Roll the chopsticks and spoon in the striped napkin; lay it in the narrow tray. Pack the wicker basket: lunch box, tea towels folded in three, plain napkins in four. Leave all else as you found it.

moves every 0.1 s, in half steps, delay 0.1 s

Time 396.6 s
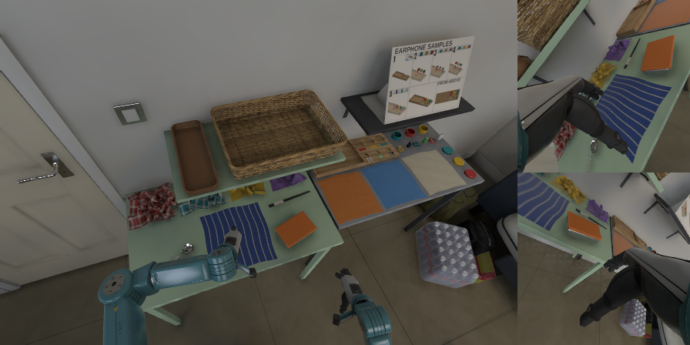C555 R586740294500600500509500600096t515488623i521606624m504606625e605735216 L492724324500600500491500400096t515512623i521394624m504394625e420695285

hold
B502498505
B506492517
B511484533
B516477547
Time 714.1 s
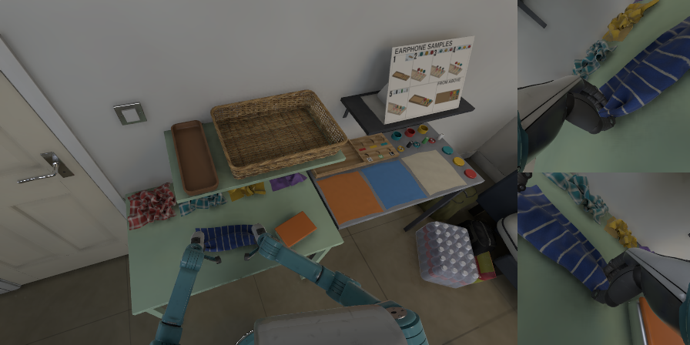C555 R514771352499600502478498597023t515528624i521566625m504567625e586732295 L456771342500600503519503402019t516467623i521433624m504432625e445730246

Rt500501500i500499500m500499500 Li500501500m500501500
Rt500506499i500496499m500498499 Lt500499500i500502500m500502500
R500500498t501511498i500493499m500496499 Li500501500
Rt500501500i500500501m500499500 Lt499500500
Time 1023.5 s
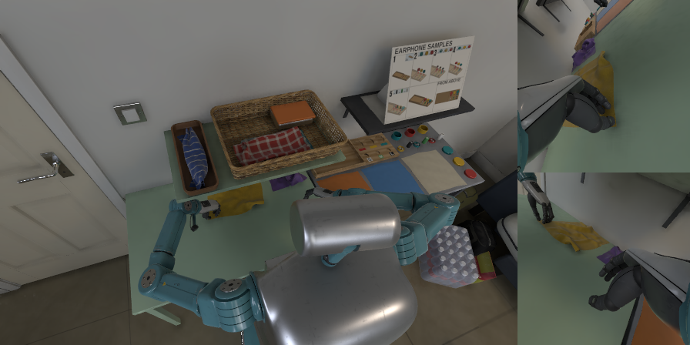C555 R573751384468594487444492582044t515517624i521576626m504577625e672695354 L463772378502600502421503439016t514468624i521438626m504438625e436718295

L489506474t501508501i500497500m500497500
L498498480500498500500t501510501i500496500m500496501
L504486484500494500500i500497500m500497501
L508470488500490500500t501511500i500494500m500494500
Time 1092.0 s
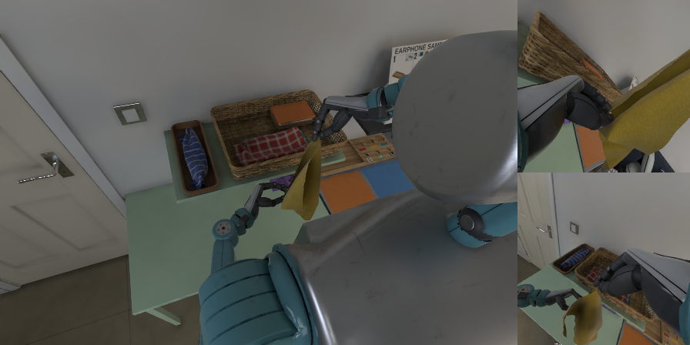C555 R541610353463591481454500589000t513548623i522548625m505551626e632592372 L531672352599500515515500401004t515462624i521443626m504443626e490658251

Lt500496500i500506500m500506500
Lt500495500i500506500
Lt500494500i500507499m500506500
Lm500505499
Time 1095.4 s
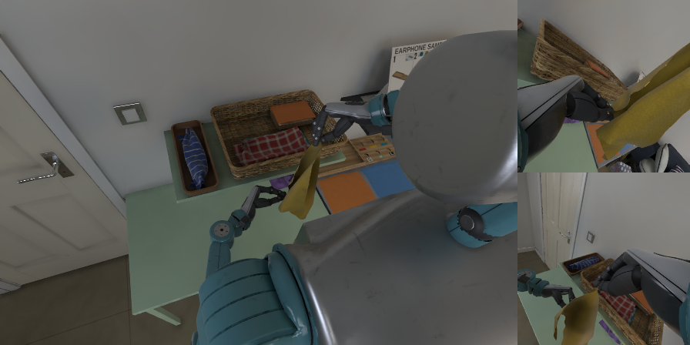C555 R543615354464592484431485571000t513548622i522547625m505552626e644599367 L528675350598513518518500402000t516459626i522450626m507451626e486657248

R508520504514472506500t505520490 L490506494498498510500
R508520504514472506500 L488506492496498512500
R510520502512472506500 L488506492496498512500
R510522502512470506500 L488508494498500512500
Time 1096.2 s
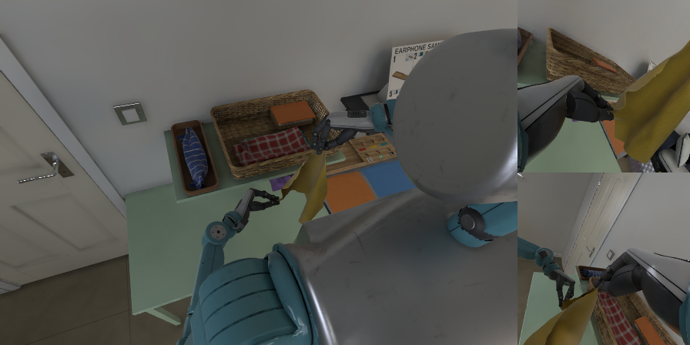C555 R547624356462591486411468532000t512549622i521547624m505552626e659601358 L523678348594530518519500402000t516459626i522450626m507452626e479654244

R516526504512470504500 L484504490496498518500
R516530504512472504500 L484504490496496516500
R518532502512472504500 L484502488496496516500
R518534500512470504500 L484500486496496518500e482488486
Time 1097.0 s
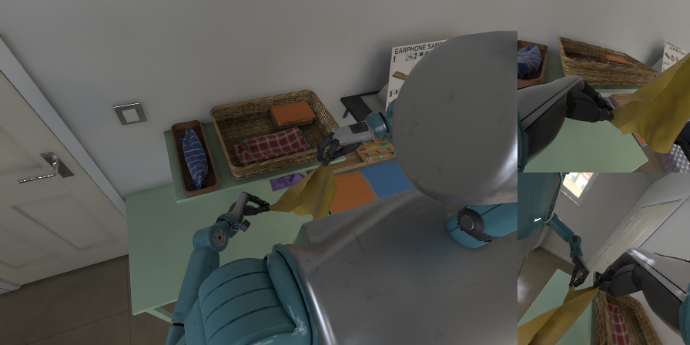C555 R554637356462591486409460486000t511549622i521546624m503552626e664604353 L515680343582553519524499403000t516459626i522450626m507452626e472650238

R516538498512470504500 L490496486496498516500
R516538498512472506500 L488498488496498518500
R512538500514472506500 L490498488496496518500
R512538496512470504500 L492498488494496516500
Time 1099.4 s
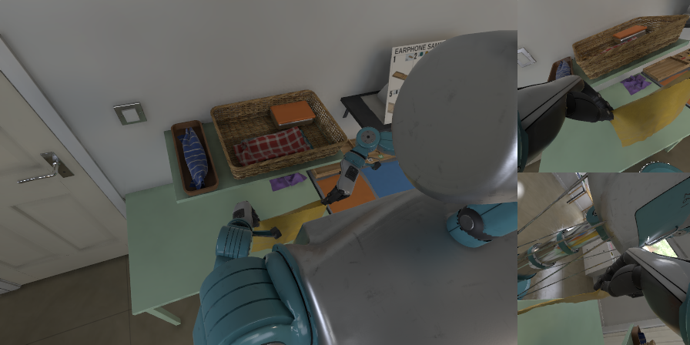C555 R566679350457589485471471409000t510550621i520540622m503554627e652623352 L508678330538591513533500406000t515459626i522450626m506452625e484652231

hold
hold
hold
hold
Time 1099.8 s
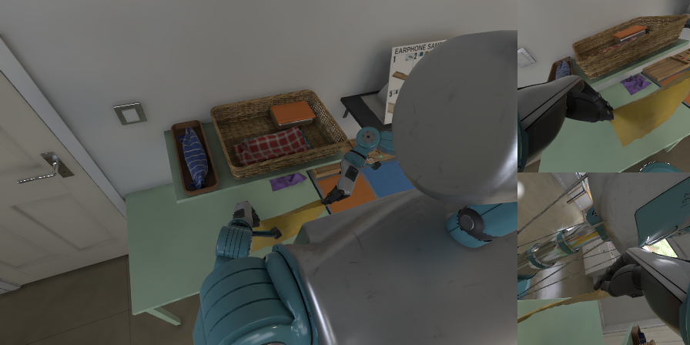C555 R566678350457589485471471409000t510550621i520540622m503554627e652623352 L508678330538591513533500406000t515459626i522450626m506452625e484652231

hold
hold
hold
hold
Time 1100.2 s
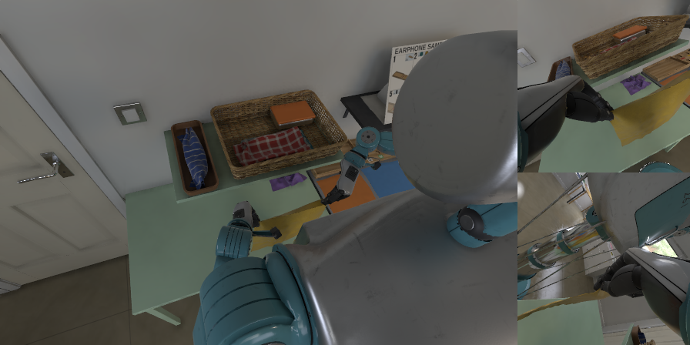C555 R566678350457589485471471409000t510550621i520540622m503554627e652623352 L508678330538591513533500406000t515459626i522450626m506452625e484652231

hold
hold
hold
hold
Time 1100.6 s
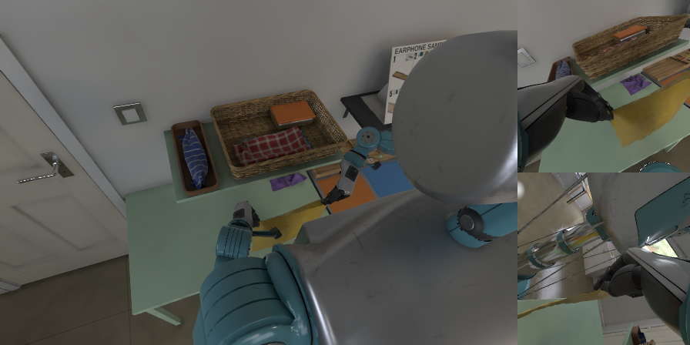C555 R566678350457589485471471409000t510550621i520540622m503554627e652623352 L508678330538591513533500406000t515459626i522450626m506452625e484652231

hold
hold
hold
hold
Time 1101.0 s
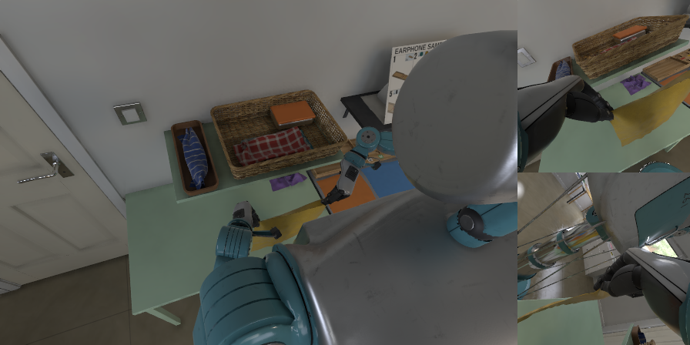C555 R566678350457589485471471409000t510550621i520540622m503554627e652623352 L508678330538591513533500406000t515459626i522450626m506452625e484652231

hold
hold
hold
hold
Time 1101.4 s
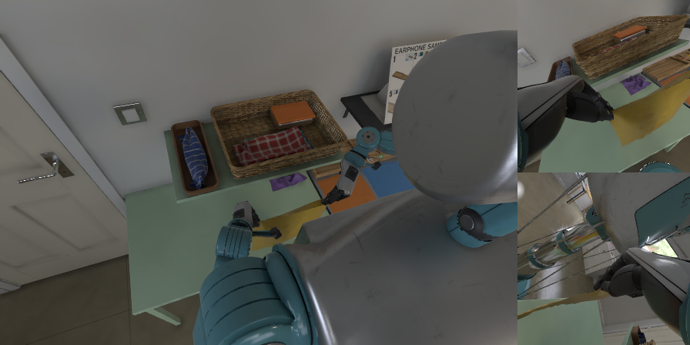C555 R566678350457589485471471409000t510550621i520540622m503554627e652623352 L508678330538591513533500406000t515459626i522450626m506452625e484652231

hold
hold
hold
hold
hold
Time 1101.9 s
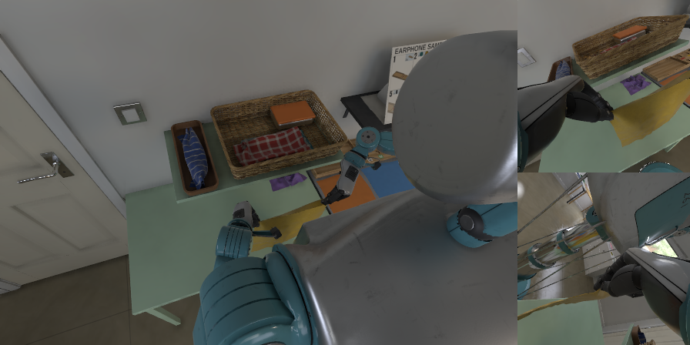C555 R566678350457589485471471409000t510550621i520540622m503554627e652623352 L508678330538591513533500406000t515459626i522450626m506452625e484652231

hold
R500502500
R502506496 L502506494
R504512490 L504512488
R508518482 L506518482
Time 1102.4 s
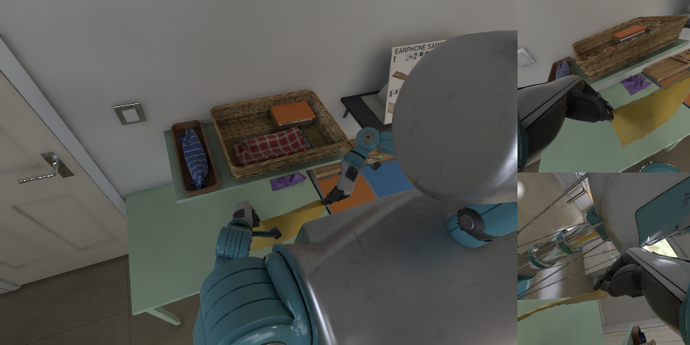C555 R566679350457589485471471409000t510550621i520540622m503554627e652623352 L508679330538591513533500406000t516459626i522450626m506452625e484651230

R507522478 L508522480
R509526476 L511526474
R511528474 L511530472
R511530472 L509530472
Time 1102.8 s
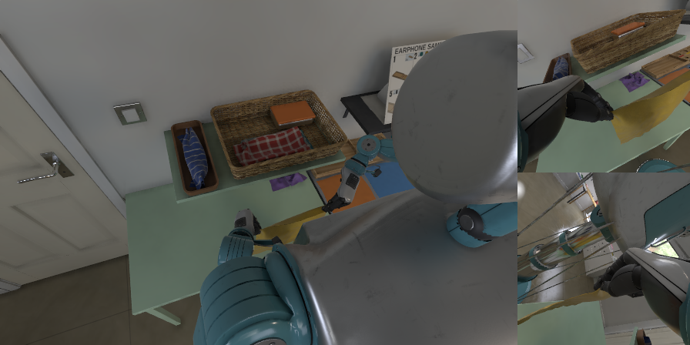C555 R568684345457589485471471409000t510550621i520540622m503554627e653624350 L510683325538591513533500406000t515458626i522451625m506453625e486649225

R509530472 L509530472
R509530472 L509530472
R509528474 L509528474
R509524476 L509524476
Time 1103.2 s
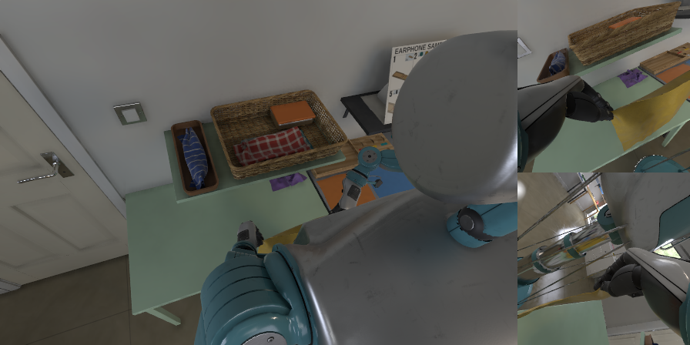C555 R570690339457589485471471409000t510550621i520540622m503554627e655627347 L512690319538591513533500406000t515458626i522451625m506453625e488646218

R508520480 L508522480
R506516484 L506516486
R504512490 L504512490
R502506494 L502506494
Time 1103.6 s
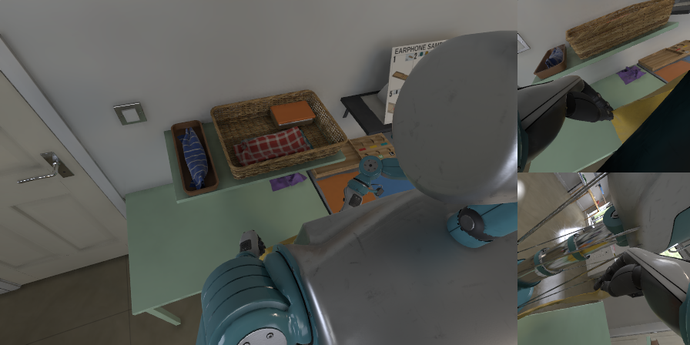C555 R571694335457589485471471409000t510550621i520540622m503554627e656628344 L514694315538591513533500406000t515458626i522451625m506453625e490643214

R500502498
hold
hold
hold
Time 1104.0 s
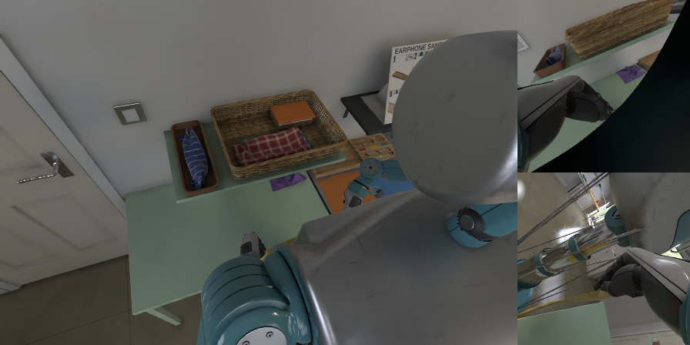C555 R571695334457589485471471409000t510550621i520540622m503554627e656629344 L514695314538591513533500406000t515458626i522451625m506453625e490643213

hold
R500502500 L500502500
R500510500e500518492 L500510500e500508500
R500524500e502540482 L500524500e504522500
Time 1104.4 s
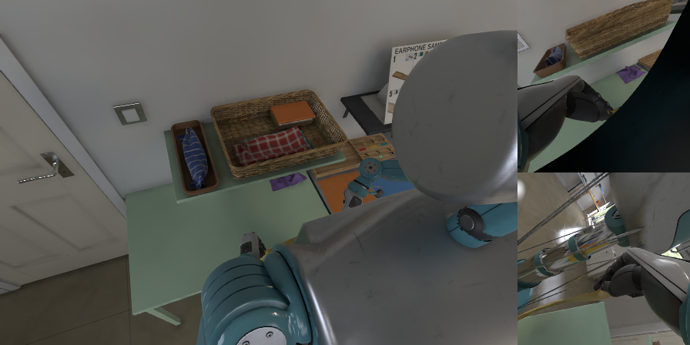C555 R571695334457589485471471409000t510550621i520540622m503554627e656629344 L514695314538591513533500406000t515458626i522451625m506453625e490643213

R500536500e501556478 L500536500e510536498
R500548500e498562480 L500548500e512542500
R500552500e496562482 L500552500e508542500
R500546500e498556486 L500546500e506540500
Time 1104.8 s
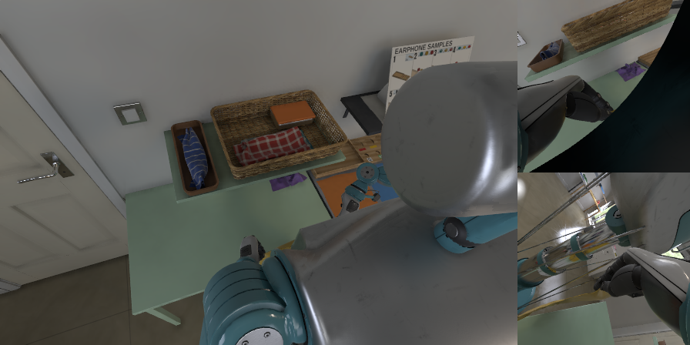C555 R572703334457589485471471409000t510550621i520540622m503554627e656639340 L514703314538591513533500406000t515458626i522451625m506453625e491649213

R500540500e500550490 L500540500e506540500
R500538500e500550492 L500540500e506540500
R500542500e498552490 L500544500e504540500
R500542500e498550492 L500542500e504540500
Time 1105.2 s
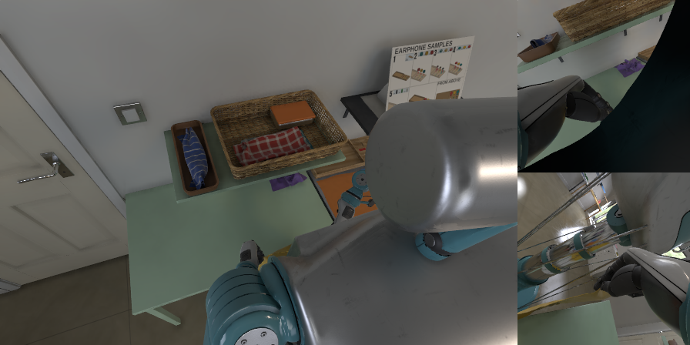C555 R572712334457589485471471409000t510550621i520540622m503554627e655651337 L514712314538591513533500406000t515458626i522451625m506453625e493658213

R500542500e500548492 L498540500e504540500
R500540500e500548494 L498538500e504540500
R500542500e498552492 L500542500e506540500
R500538500e500552490 L502538500e506540500
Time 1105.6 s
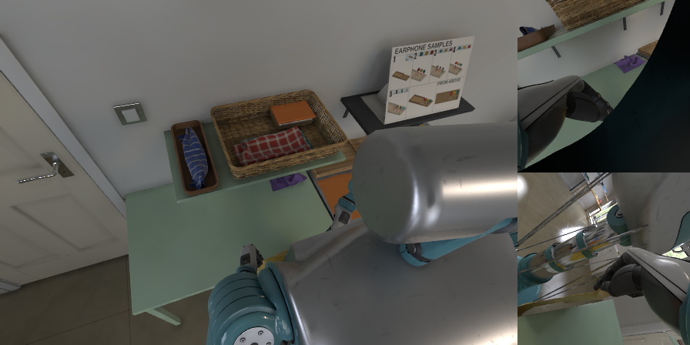C555 R571721334457589485471471409000t510550621i520540622m503554627e655661336 L514721314538591513533500406000t515458626i522451625m506453625e493667213

R500528500e502546492 L500528500e506538498
Re502530494 L500512500e506522498
Le504506500
hold
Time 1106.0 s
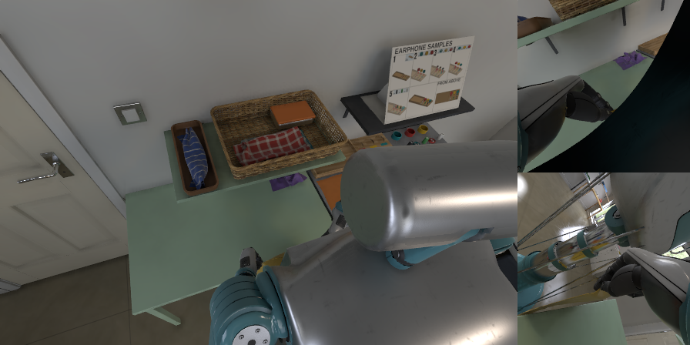C555 R571727334457589485471471409000t510550621i520540622m503554627e656670334 L514727314538591513533500406000t515458626i522451625m506453625e495674213

hold
hold
R500502500 L500502500
hold
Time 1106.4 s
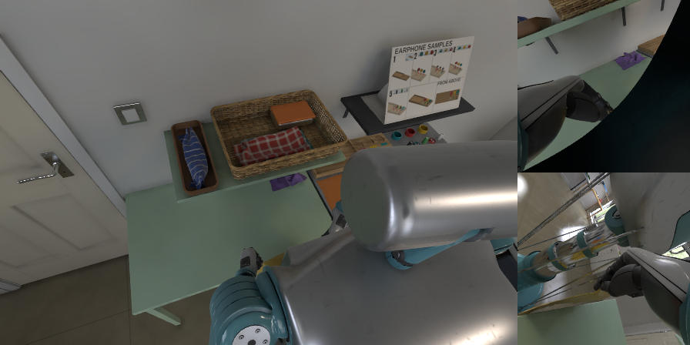C555 R571727334457589485471471409000t510550621i520540622m503554627e655670334 L514727314538591513533500406000t515458626i522451625m506453625e495674213

hold
hold
hold
hold
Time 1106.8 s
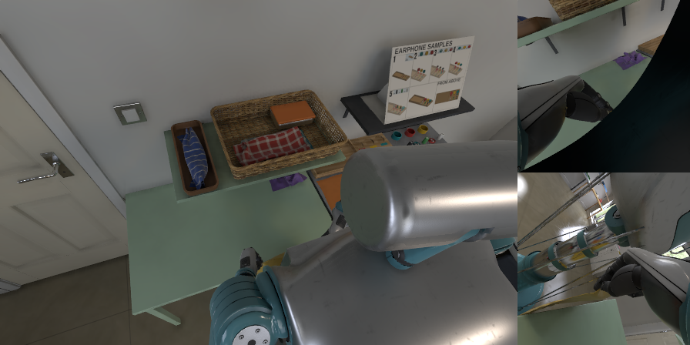C555 R572727334457589485471471409000t510550621i520540622m503554627e655670334 L514727314538591513533500406000t515458626i522451625m506453625e495674213

hold
hold
R498502506504500500500 L498500506
R496502512506500502500 L496502512
R494502516508500504500 L494504518
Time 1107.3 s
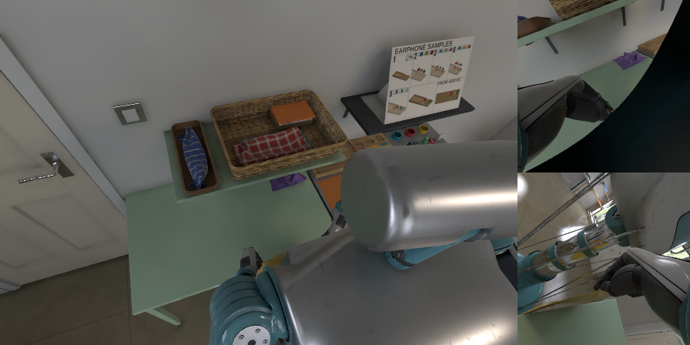C555 R571727335457589486471472409000t510550621i520540622m503554627e655670334 L514727314538591513533500406000t515458626i522451625m506453625e495674213

R492502520510500504500 L493502522
R493502522512500504500 L491502524
R491504524512500504500 L491504526
R491504526514500504500 L491504528
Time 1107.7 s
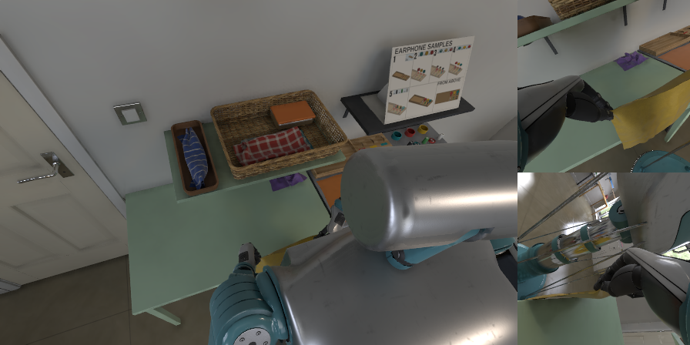C555 R570728339455589492472477407000t510550621i520540622m503554627e655670335 L512728319538591513533500406000t515458626i522451625m506453625e494677217

R491504528514500506500 L491504530
R491504528514500506500 L489504530
R491506528514500506500 L489506528
R491506526514500504500 L489506528
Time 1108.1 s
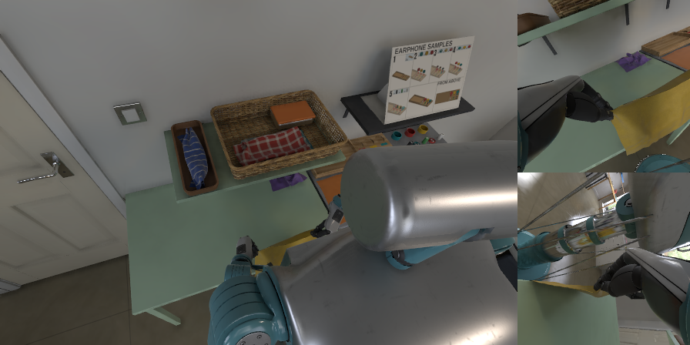C555 R568729345452587501473486405000t510550621i520540622m503554627e654671336 L510729325538591513533500406000t515458626i522451625m506453625e492681223

R491506524514500504500 L491506526
R493506522512500504500 L493504524
R493508522512500506500 L493506522
R492510520512500506500 L493508522
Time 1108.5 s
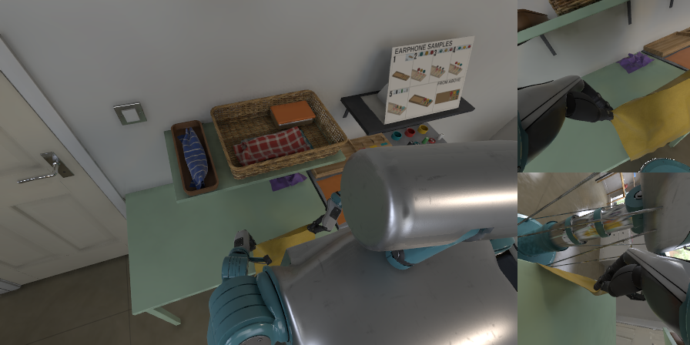C555 R566730351449586509473494404000t510550621i520540622m503554627e652671336 L508730331538591513533500406000t515458626i522451625m506453625e491683229

R492510520512500504500 L491510522
R492512520512500504500 L491510524
R492512520512500504500 L493512522
R494512520510500504500 L493512522
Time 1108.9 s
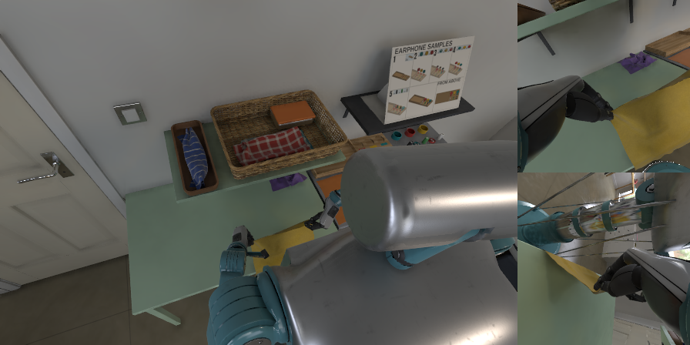C555 R564732355446583517473502404000t510550621i520540622m503554627e651672336 L506732336538591513533500406000t515458626i522451625m506453625e489685234

R493514522510500504500 L493514522
R492514520510500504500 L493514522
R492514520510500504500 L492514520
R494514520510500504500 L492512520
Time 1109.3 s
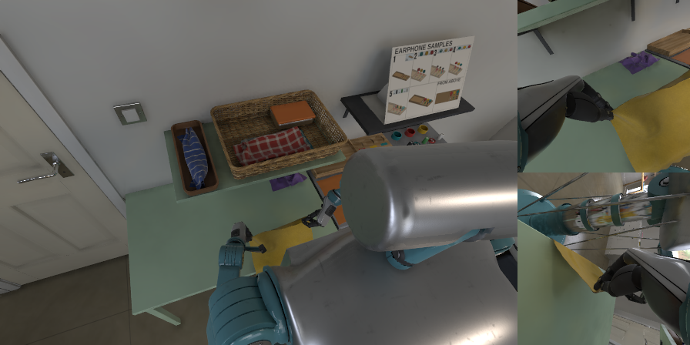C555 R562735360444580522473508404000t510550621i520540622m503554627e649673336 L505735340538591513533500405000t515458626i522451625m506453625e488687239

R494514520510500502500 L492512520
R492514520508500502500 L493514522
R492516520508500502500 L493516522
R493518522508500502500 L491518522
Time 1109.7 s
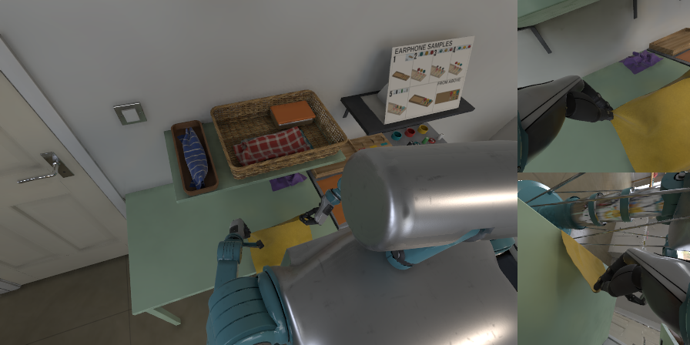C555 R561738365442577528473514405000t510550621i520540622m503554627e647674337 L503738345538591513533500406000t515458626i522451625m506453625e488688243

R493520522506500502500 L491518524
R491520522506500502500 L493518524
R493518522506500502500 L493518522
R492516520506500502500 L492516520
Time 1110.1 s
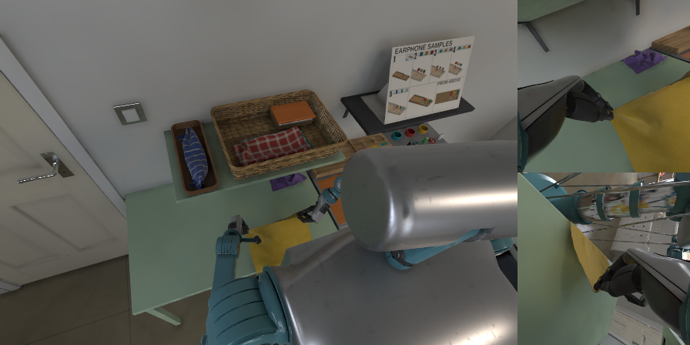C555 R559742369441575531473518405000t510550621i520540622m503554627e643675338 L502742350538591513533500405000t515458626i522451625m506453625e487689248

R494514518506500502500 L492514518
R494512512 L494512514
R498508508502502502500 L496508508
R500504504 L500504504
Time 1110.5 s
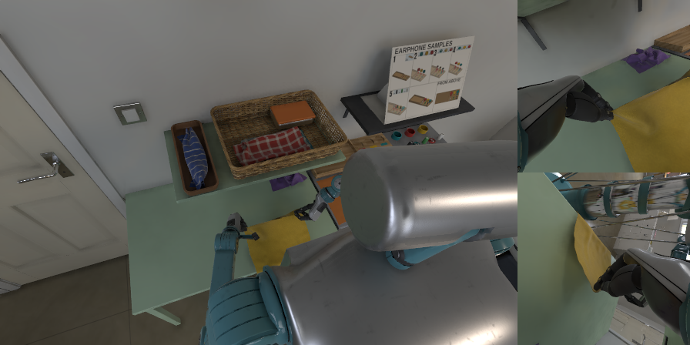C555 R558745373440573534473521406000t510550621i520540622m503554627e640676338 L500745354538591513533500405000t515458626i522451625m506453625e486690253

L500500502
hold
hold
hold
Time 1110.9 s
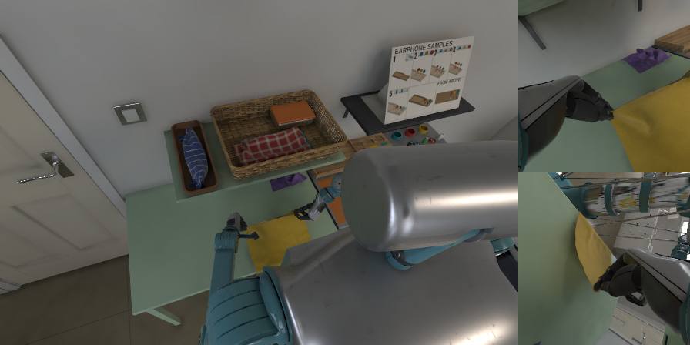C555 R558745374440572535472521406000t510550621i520540622m503554627e640677338 L500745354538591513533500406000t515458626i522451625m506453625e486690253

R500500500
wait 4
R498500502 L500502502
R498502504502498500500 L498502506
R500504504 L498502510
R500504504504500502500 L498504510500500498500
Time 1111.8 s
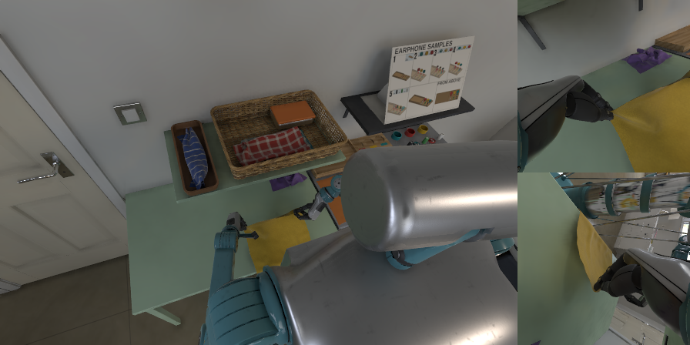C555 R557746374440572535473522406000t510550621i520540622m503554627e639677338 L500745355538591513533500406000t515458626i522451625m506453625e486690254

R498504506 L498504512
R498504508504500502500 L496504514
R498504508506500502500 L496504514
R500506508 L496504514
